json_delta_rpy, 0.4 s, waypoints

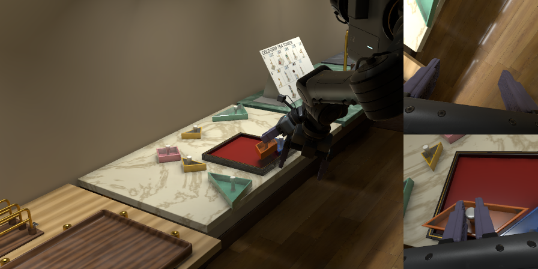R 290 -343 101, 73 -31 -61, -39 -92 0, 17. L 280 133 199, 15 -35 -93, -92 30 -26, 94. Base. Camera 591 1323 770, -4 -93 -36, -100 6 -4

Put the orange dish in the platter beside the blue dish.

{"right": {"position": {"x": -0.5, "y": -1.3, "z": -8.5}, "rotation": {"roll": -0.4, "pitch": -0.3, "yaw": 0.0}, "grip": 0.00}, "left": {"position": {"x": 0.1, "y": -0.1, "z": 0.0}}, "base": {"forward": 0.1, "left": 0.1, "turn_left": 0.0}}
